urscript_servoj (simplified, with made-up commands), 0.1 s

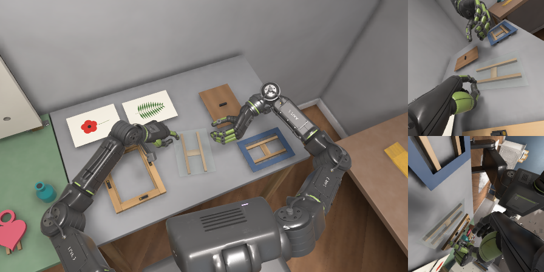R joints 48 60 -44 85 -45 89 11, 458 -237 925, 45 82 -37, -89 40 -20, 27, tips 15 26 124, 21 68 125, 4 68 125, -12 68 122, -28 70 110. L joints 66 16 -66 81 76 -63 -18, 515 -59 847, 1 -5 -100, -28 96 -5, 0, tips 33 -78 95, 29 -110 121, 5 -40 64, -10 -38 58, -22 -37 55. Torso joints 351. Base. Camera -23 116 1908, 42 -27 -87, -43 -90 8
right: servoj([0.8437, 1.0545, -0.7621, 1.4805, -0.7826, 1.5578, 0.1910])
right: rq_move(184)
right: set_thumb([0.015, 0.026, 0.124])
right: set_index([0.021, 0.068, 0.125])
right: set_middle([0.004, 0.068, 0.125])
right: set_ring([-0.012, 0.068, 0.122])
right: set_little([-0.028, 0.070, 0.110])
left: servoj([1.1457, 0.2852, -1.1599, 1.4178, 1.3246, -1.0943, -0.3155])
left: rq_move(255)
left: set_thumb([0.033, -0.078, 0.095])
left: set_index([0.029, -0.110, 0.121])
left: set_middle([0.005, -0.040, 0.064])
left: set_ring([-0.010, -0.038, 0.058])
left: set_little([-0.022, -0.037, 0.055])
set_torso([0.351])
set_base([0.000, 0.000, 0.0000])

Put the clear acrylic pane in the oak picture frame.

right: servoj([0.7989, 1.0773, -0.7800, 1.4824, -0.6902, 1.4931, 0.3868])
right: set_thumb([0.015, 0.026, 0.125])
right: set_index([0.021, 0.067, 0.125])
right: set_middle([0.004, 0.067, 0.125])
left: set_thumb([0.032, -0.078, 0.095])
left: set_little([-0.022, -0.038, 0.055])
set_base([0.000, 0.000, 0.0002])
